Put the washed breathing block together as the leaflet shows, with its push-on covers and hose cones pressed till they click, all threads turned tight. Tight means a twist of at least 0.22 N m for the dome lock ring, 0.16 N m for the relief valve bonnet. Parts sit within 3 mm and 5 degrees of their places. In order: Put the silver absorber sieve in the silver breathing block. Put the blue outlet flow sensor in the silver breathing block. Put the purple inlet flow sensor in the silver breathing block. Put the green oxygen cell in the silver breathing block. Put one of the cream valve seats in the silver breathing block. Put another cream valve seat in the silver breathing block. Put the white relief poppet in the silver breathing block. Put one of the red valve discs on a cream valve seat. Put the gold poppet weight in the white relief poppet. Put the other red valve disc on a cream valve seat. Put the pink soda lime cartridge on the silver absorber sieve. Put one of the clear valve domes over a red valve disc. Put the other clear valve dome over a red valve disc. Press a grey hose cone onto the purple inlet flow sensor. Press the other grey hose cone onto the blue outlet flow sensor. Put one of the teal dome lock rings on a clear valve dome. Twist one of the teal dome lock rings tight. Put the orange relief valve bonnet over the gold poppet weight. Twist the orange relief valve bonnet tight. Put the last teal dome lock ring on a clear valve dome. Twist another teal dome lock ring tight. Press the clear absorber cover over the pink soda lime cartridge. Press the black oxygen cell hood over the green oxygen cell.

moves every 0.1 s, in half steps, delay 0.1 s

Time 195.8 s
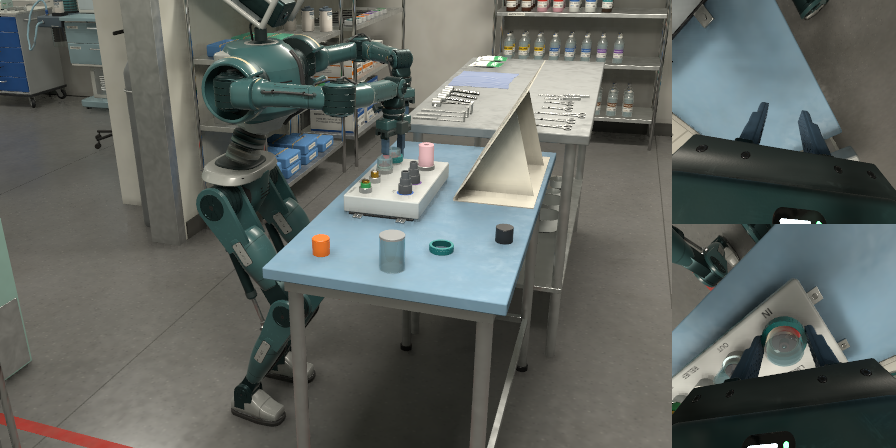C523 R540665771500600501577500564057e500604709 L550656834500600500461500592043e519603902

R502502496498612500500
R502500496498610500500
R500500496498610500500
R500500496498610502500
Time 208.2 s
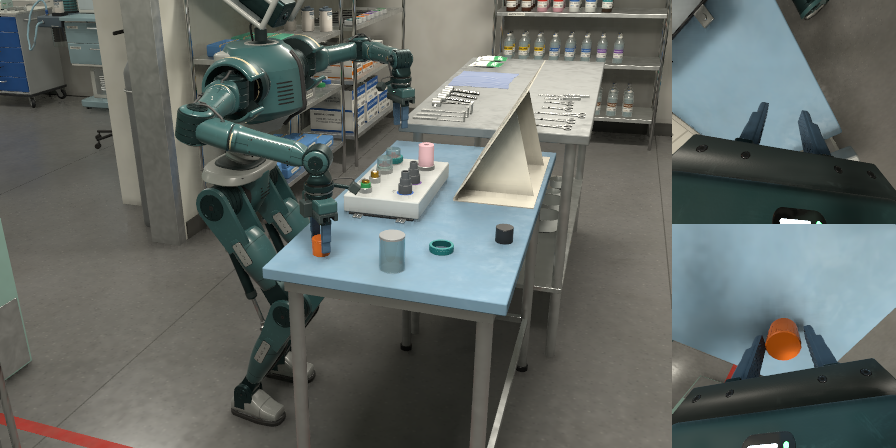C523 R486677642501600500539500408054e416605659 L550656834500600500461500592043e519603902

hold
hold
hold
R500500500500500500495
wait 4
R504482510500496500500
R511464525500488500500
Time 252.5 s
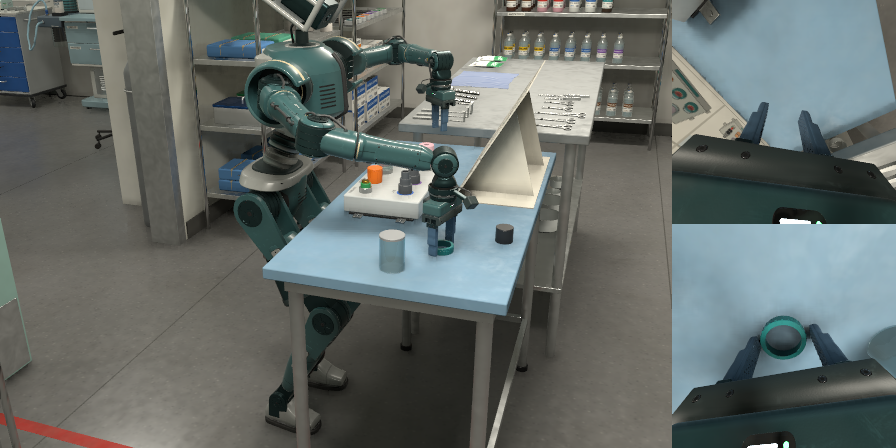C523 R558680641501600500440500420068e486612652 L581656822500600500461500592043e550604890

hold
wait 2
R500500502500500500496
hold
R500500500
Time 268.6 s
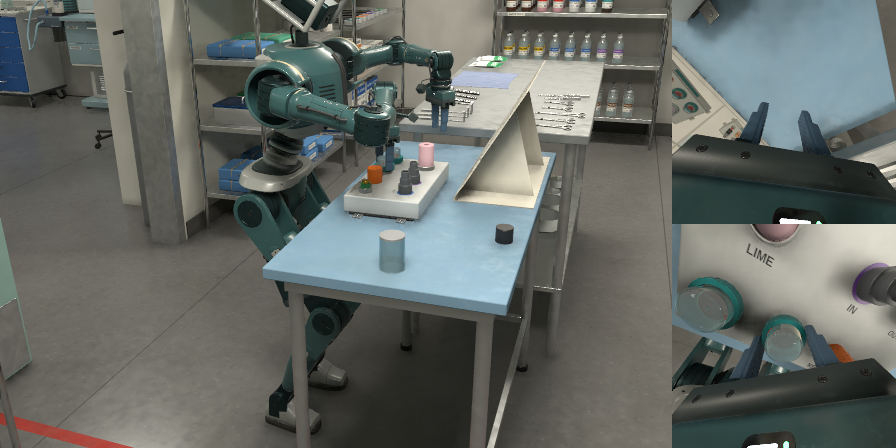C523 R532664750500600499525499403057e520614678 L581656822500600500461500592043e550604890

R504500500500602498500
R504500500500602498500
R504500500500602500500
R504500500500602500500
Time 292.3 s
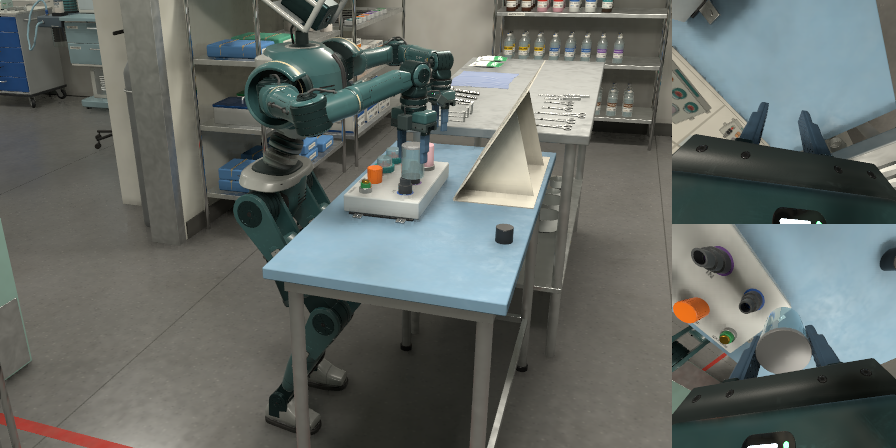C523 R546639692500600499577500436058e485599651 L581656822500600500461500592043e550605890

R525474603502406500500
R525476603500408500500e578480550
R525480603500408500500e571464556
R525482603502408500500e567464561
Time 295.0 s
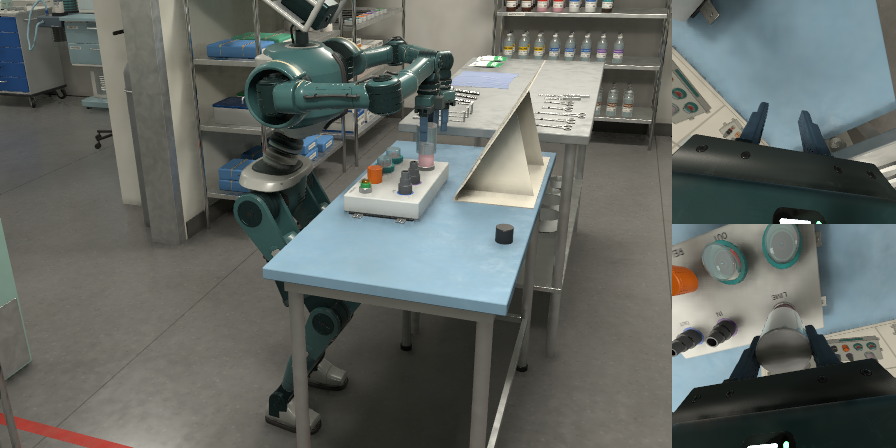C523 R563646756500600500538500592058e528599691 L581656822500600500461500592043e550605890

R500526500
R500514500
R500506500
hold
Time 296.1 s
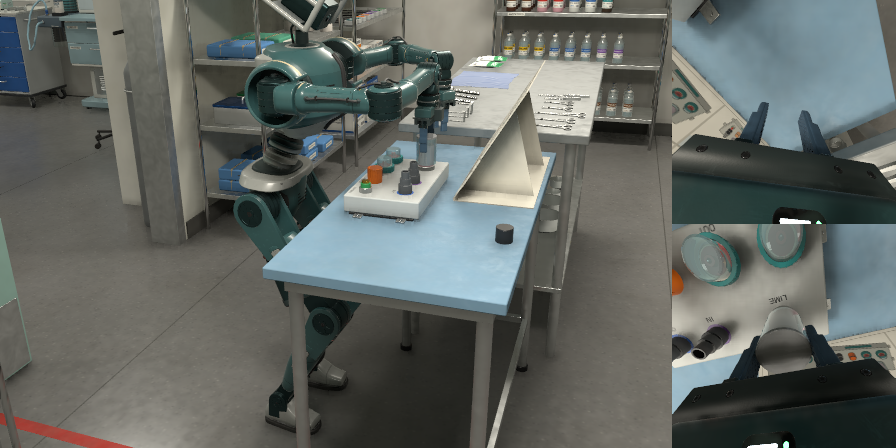C523 R563653756501600500538500592058e528602691 L581656822500600500461500592043e550605890

R500508500
R500508500
R500508500
R500510500
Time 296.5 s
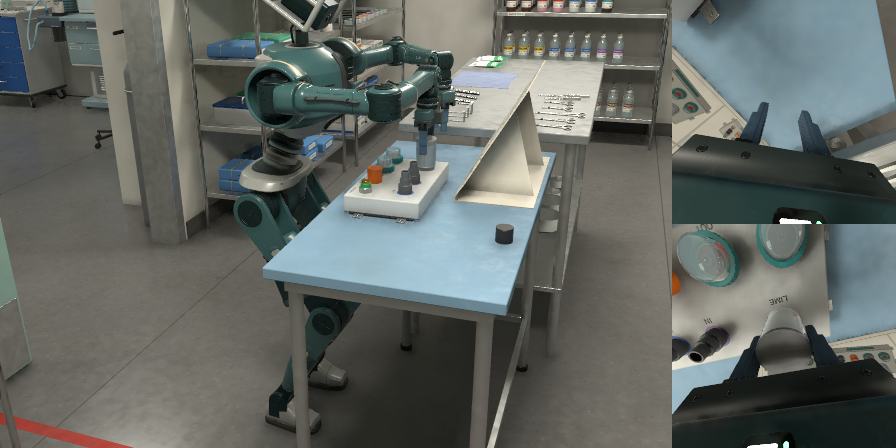C523 R563655756501600500538500593058e528603691 L581656822500600500461500592043e550605890

R500510500
R500510500
R500508500
R500506500
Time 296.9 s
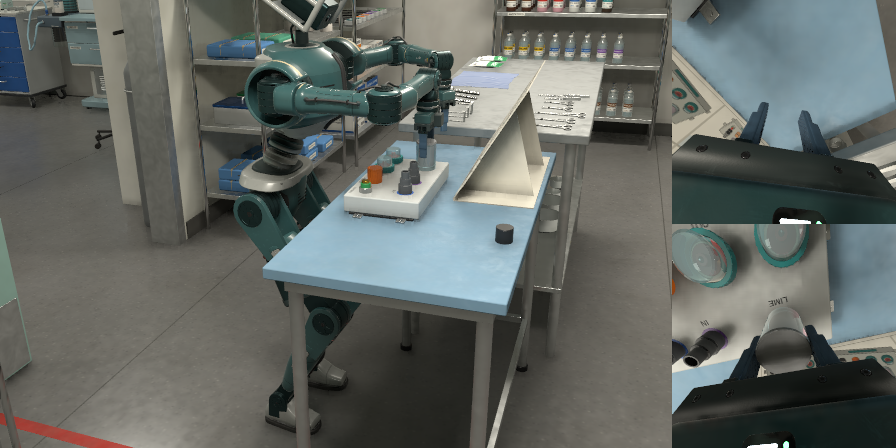C523 R563657756500600500538500592058e528605691 L581656822500600500461500592043e550605890

R500500500
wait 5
R500508498
R500514498
R500520500
R500526500
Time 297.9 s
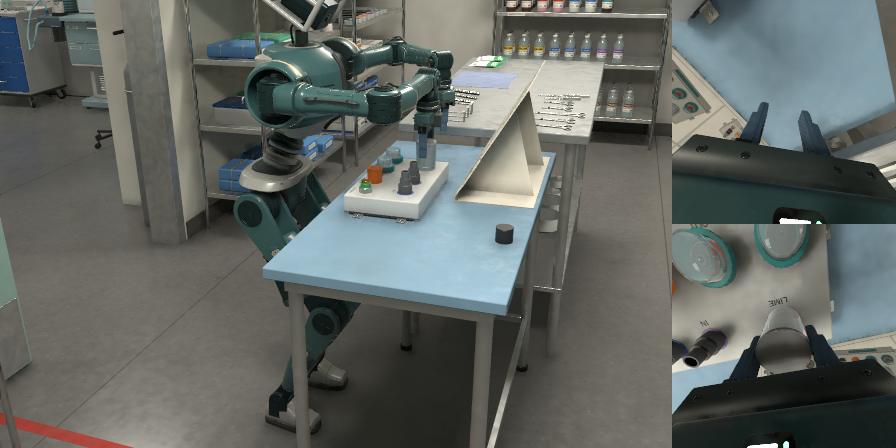C523 R563657756501600500538499593058e528605691 L581656822500600500461500592043e550605890

R500528498
R500526498
R500520498
R500512498
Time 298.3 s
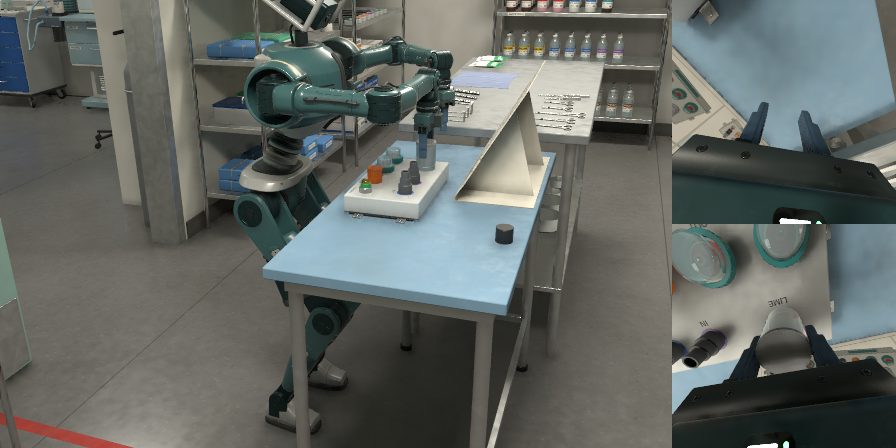C523 R563657756501600500538500592058e528605691 L581656822500600500461500592043e550605890

R500504498
R500498498
R500496498
hold
hold
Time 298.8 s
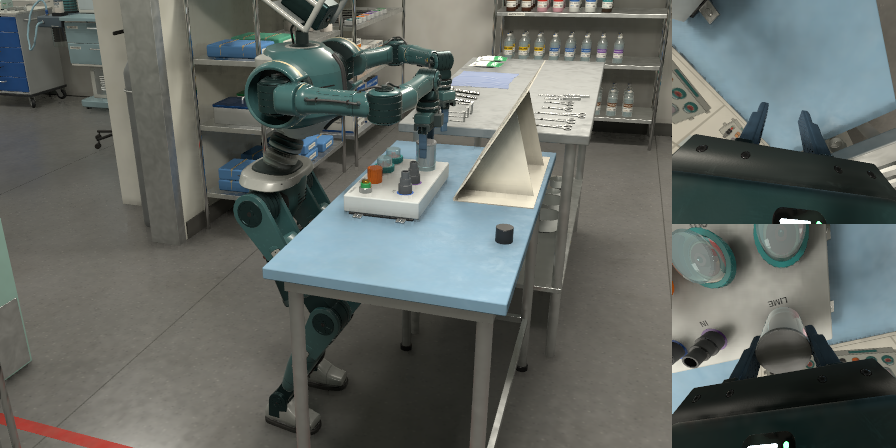C523 R563657756501600500538500592058e528605691 L581656822500600500461500592043e550605890

R500500500
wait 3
R500500500500500500511
hold
hold
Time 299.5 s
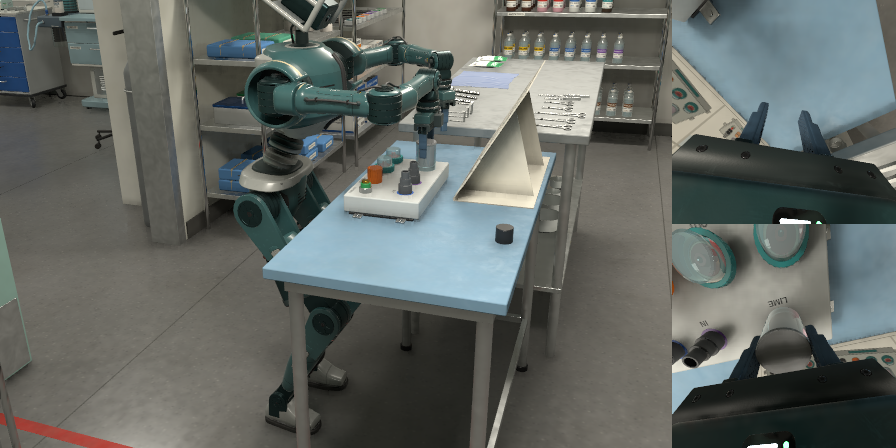C523 R563657756501600500538500592063e528605691 L581656822500600500461500592043e550605890

hold
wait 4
R500492500
R500472498
R500448496
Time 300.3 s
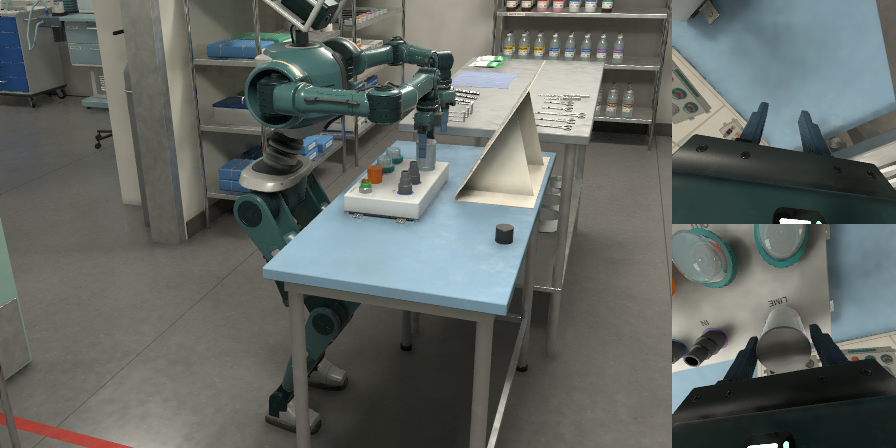C523 R563656756501600500538500593069e528604691 L581656822500600500461500592043e550605890

R502426494500506502500
R507420478500522504500
R519434447502552504500
R528456417504574506497
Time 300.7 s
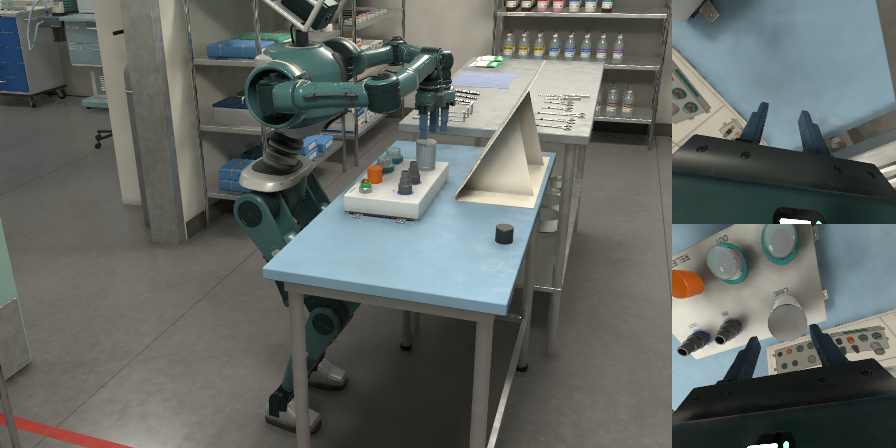C523 R564640752499600500549500587069e528597690 L581656822500600500461500592043e550605890

R535482402506582506500
R537500398506582504500
R537512398506582504500
R537520400506582502500
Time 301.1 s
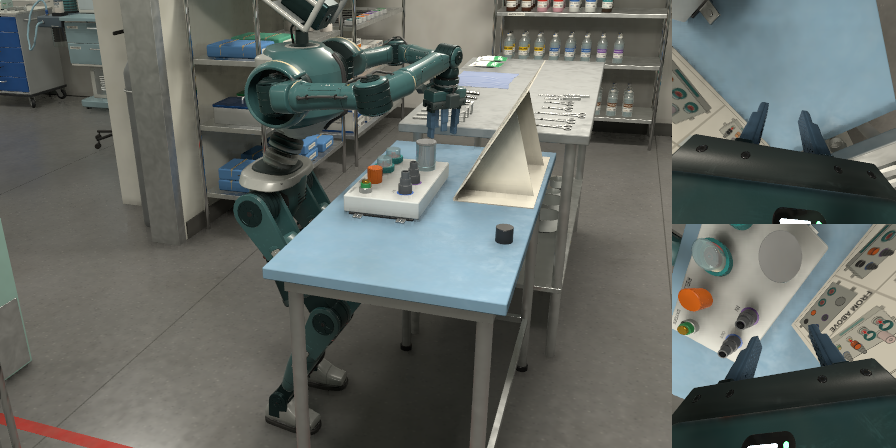C523 R571637730497600507591500541066e521596679 L581656822500600500461500592043e550605890

R537526400506582500500
R539528398506582500500
R539530400506582498500
R537532402506582496500
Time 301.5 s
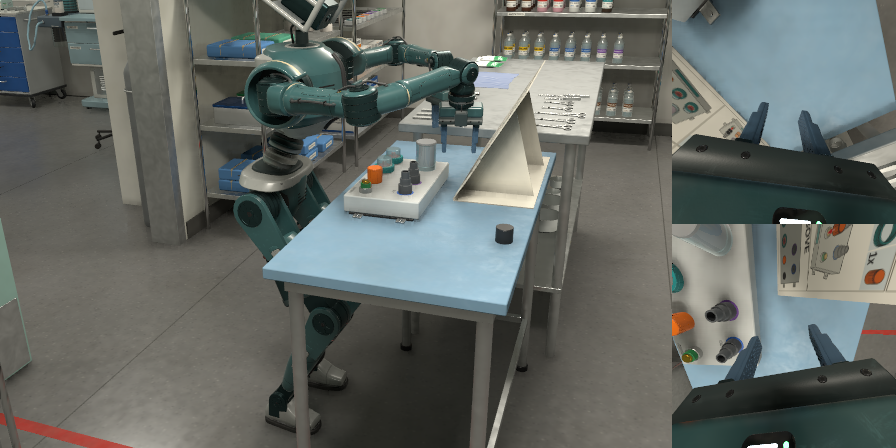C523 R580642708503599512598500479066e514599670 L581656822500600500461500592043e550605890

R539532400506582496500
R539534398506582496500
R539536398504582494500
R539538400502582492500
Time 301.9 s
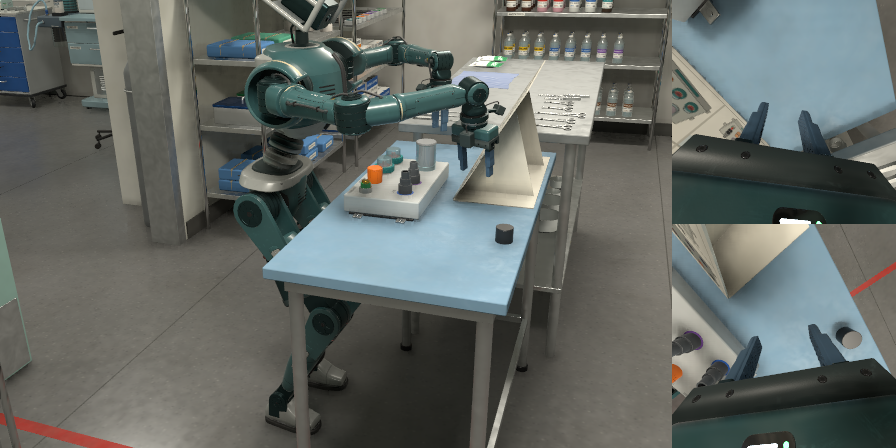C523 R588649685514598513566500425066e509603665 L581656822500600500461500592043e550605890

R537538400500582492500
R537538402500580492500
R534536412500572492500
R528532425498558494500
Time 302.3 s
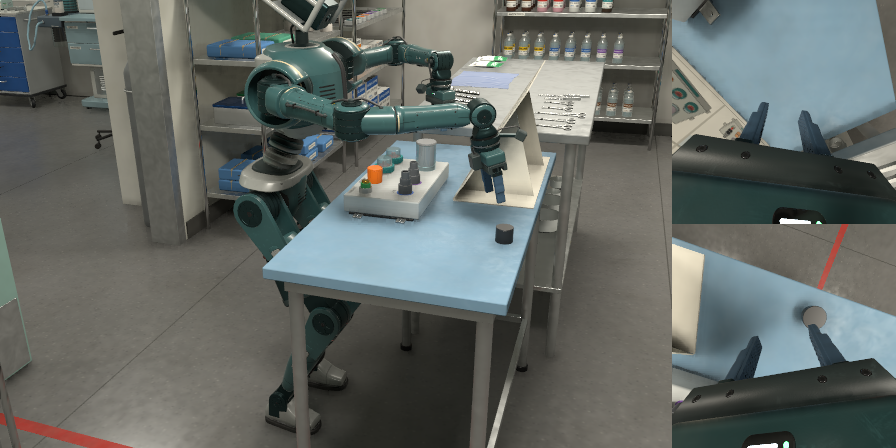C523 R596658663524597503511500401066e508607664 L581656822500600500461500592043e550605890

R521524443498534496500
R514520465498514498500
R507518486
R502516498
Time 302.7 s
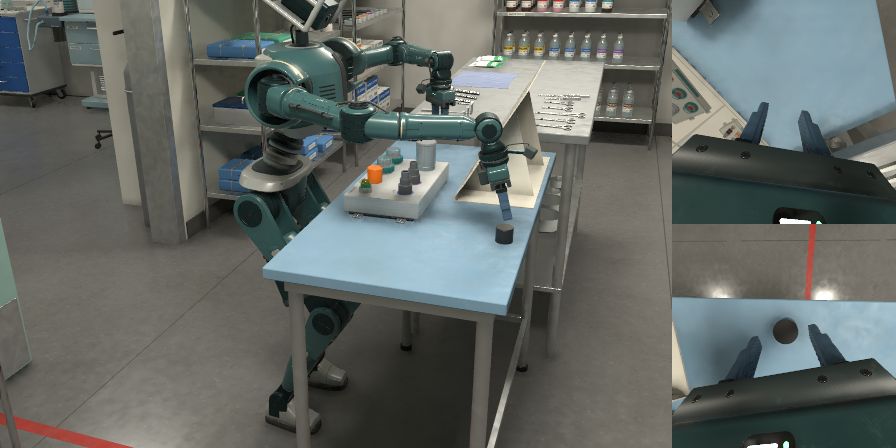C523 R599663652526596497488500401066e512609668 L581656822500600500461500592043e550605890

R502512500
R500506500500500500500
hold
hold
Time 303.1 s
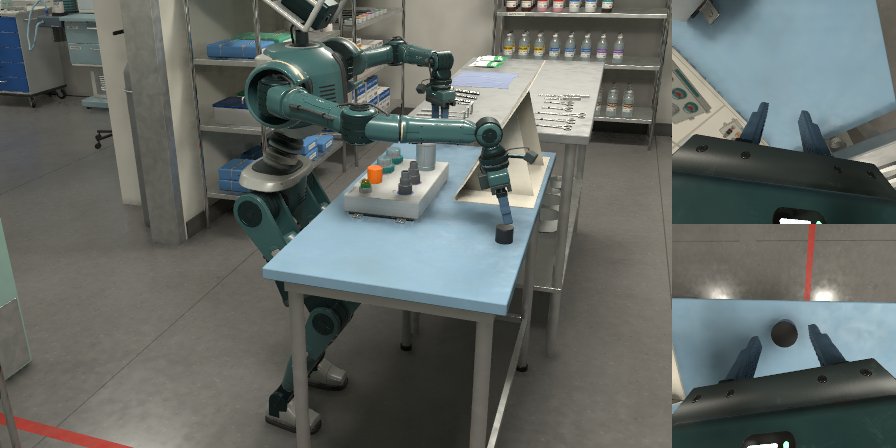C523 R599665652526596496488499401066e512610668 L581656822500600500461500592043e550605890

hold
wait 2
R500514502
R500530502
R500540502
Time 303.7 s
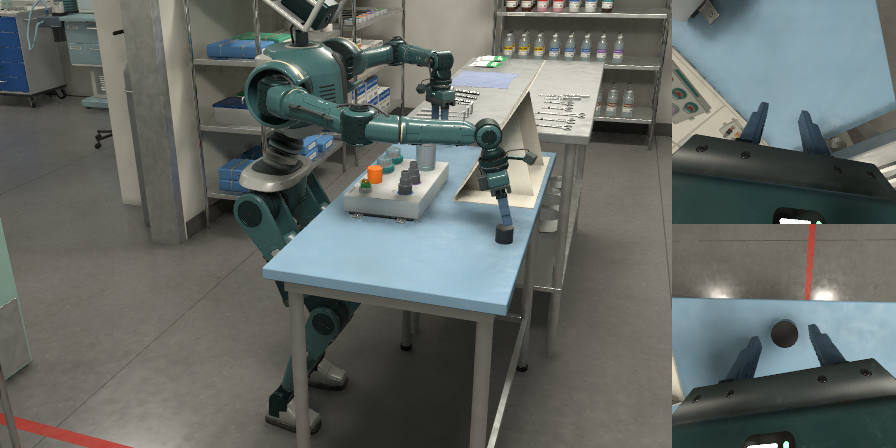C523 R599667652526596496488499401066e512611668 L581656822500600500461500592043e550605890

R502542502500500500488
R500538500
R500526500
R500516500
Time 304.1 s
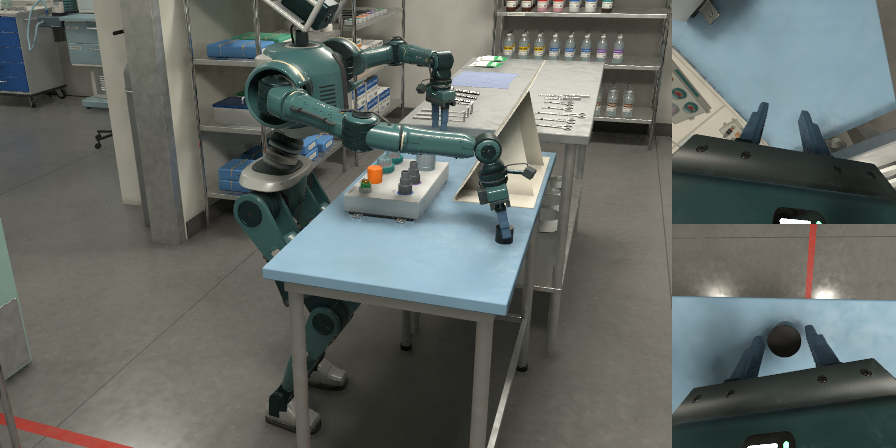C523 R599675652526596496488499401054e513615670 L581656822500600500461500592043e550605890

R500508500
hold
hold
R500500500500500500477
hold
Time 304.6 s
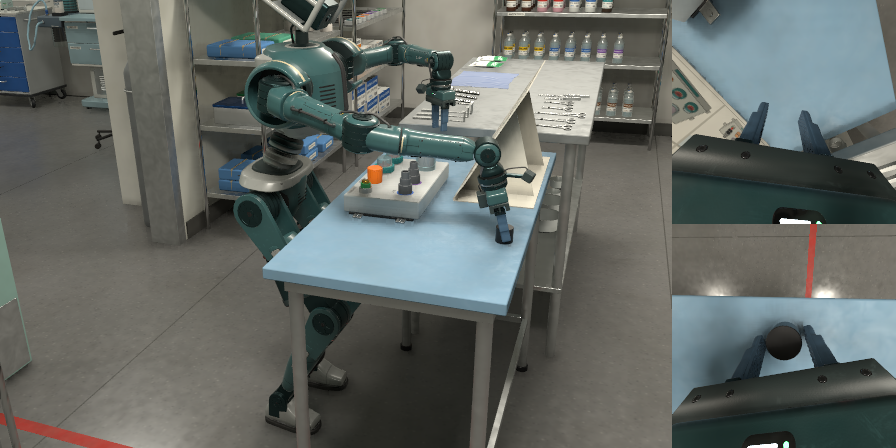C523 R599677652526596496488499401054e513616670 L581656822500600500461500592043e550605890

hold
hold
hold
hold
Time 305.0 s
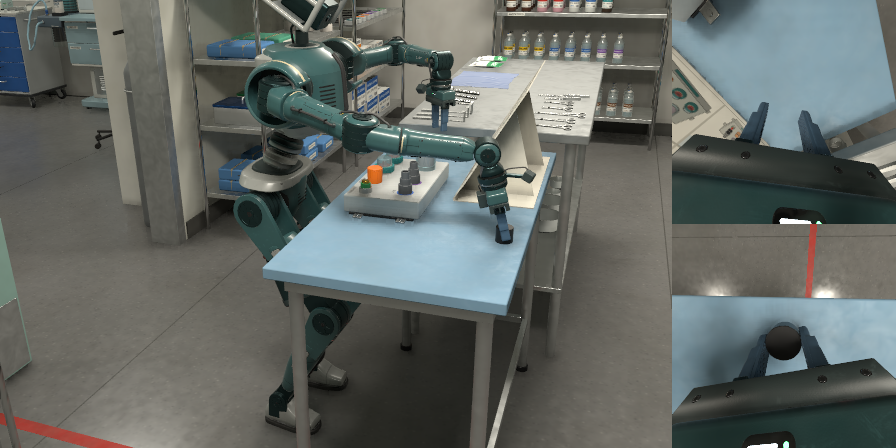C523 R599677653526596496488499401041e513616670 L581656822500600500461500592043e550605890

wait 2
R494482504500498500500
R483464511500492500500
R463450526500470500500
R440448543500444500500
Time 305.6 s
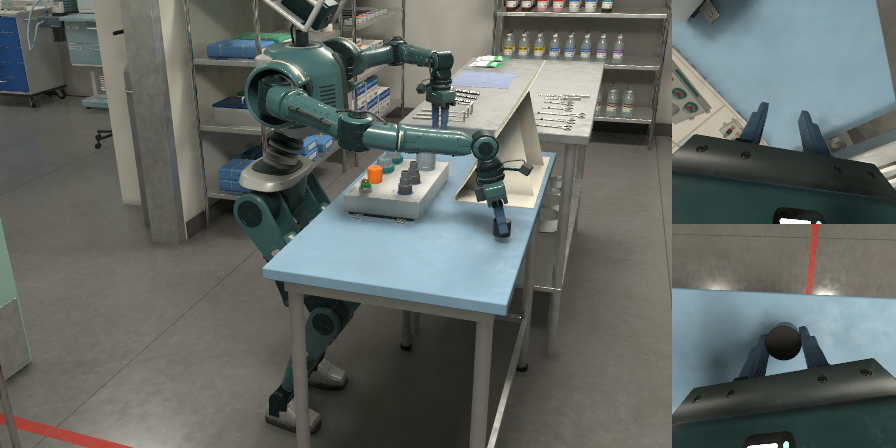C523 R597672655526596497494499400041e510614667 L581656822500600500461500592043e550605890

R425446554502430500500e427472444
R417448562502424502500
R411454566502420502500
R409458566502420502500
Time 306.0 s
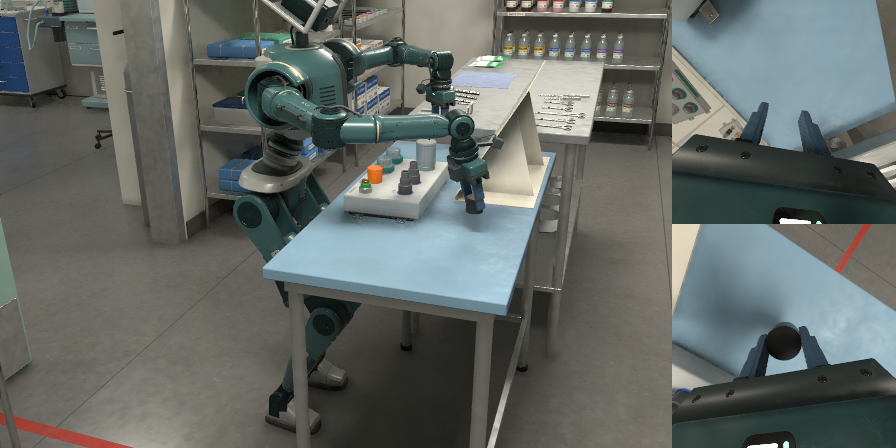C523 R580661667524596510545498411041e495609655 L581656822500600500461500592043e550605890

R405462565502420502500
R405464567502420502500
R403468567502422502500
R403470567502422502500
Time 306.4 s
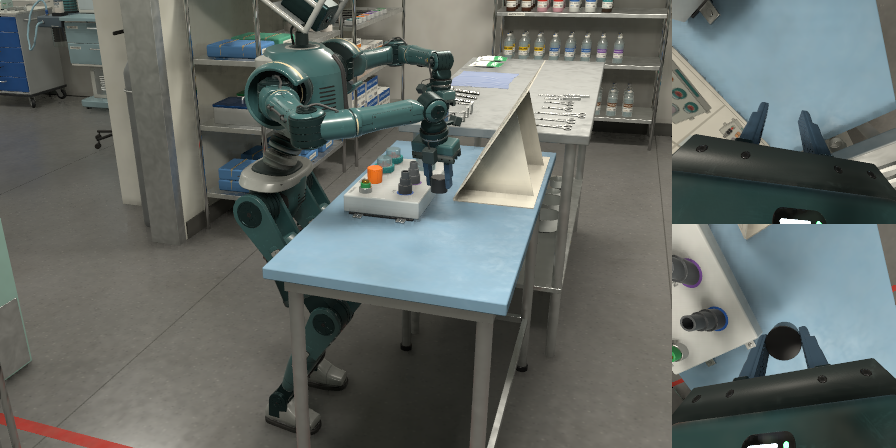C523 R559653682514597522588498452041e483607650 L581656822500600500461500592043e550605890

R401474567502420502500
R401478565502420502500e474488493
R401486565500420502500
R401492565500422502500
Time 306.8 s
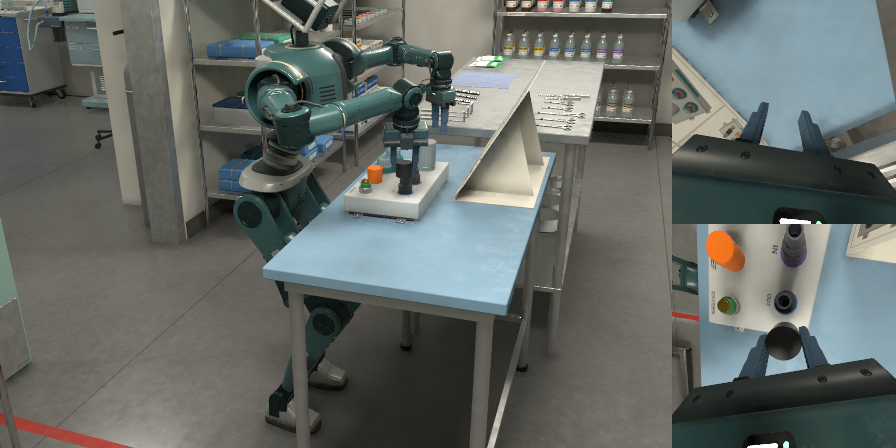C523 R538648697499597525600499509041e475605648 L581656822500600500461500592043e550605890

R407502559502426502500
R419512550502436500500
R442520537502458500500
R463524526500478502500
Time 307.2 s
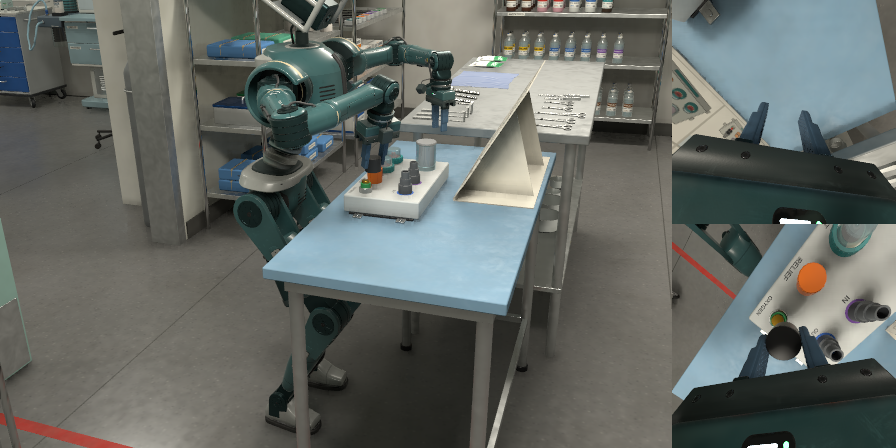C523 R519649709487597521582499557041e473606647 L581656822500600500461500592043e550605890

R481526513
R494522504
R500514500502500500500
R502506500
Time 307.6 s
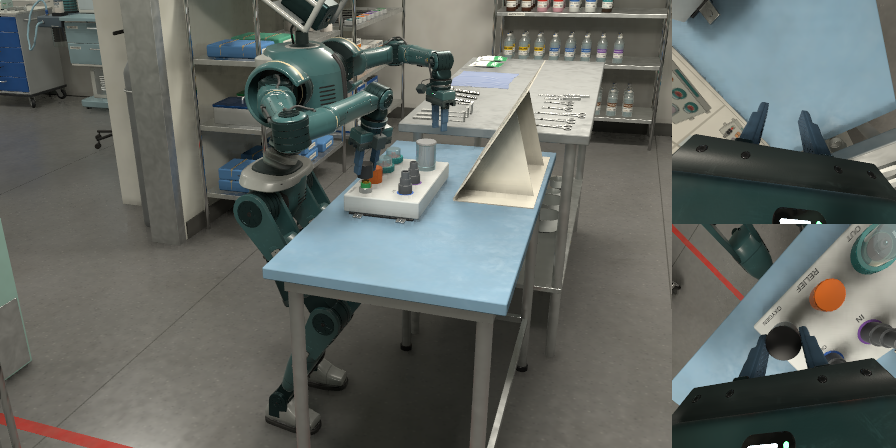C523 R515654711485597520579500561041e473608647 L581656822500600500461500592043e550605890

hold
hold
R500500500
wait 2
R500502500
R500506498
R500510498
